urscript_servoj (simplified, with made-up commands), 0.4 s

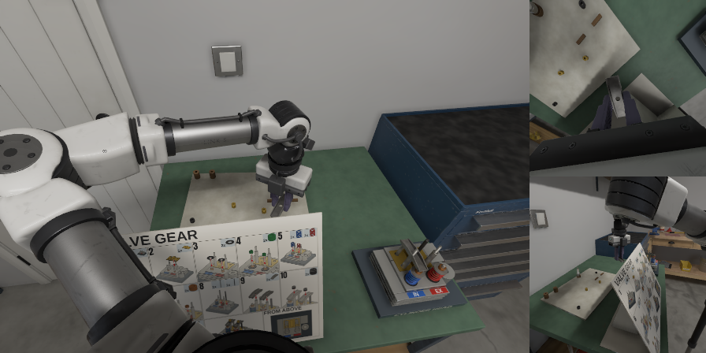R joints -48 107 89 122 -105 -82 -39, 633 -103 184, 1 0 -100, -57 -82 -1, 20. Torso joints 683. Base. Camera 251 -11 657, 71 -10 -70, -13 -99 0
servoj([-0.8315, 1.8680, 1.5522, 2.1347, -1.8241, -1.4293, -0.6783])
rq_move(208)
set_torso([0.683])
set_base([0.000, 0.000, 0.0000])

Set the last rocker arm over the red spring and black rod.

servoj([-0.5765, 1.8912, 1.5658, 2.1402, -1.8372, -1.4032, -1.1128])
rq_move(218)
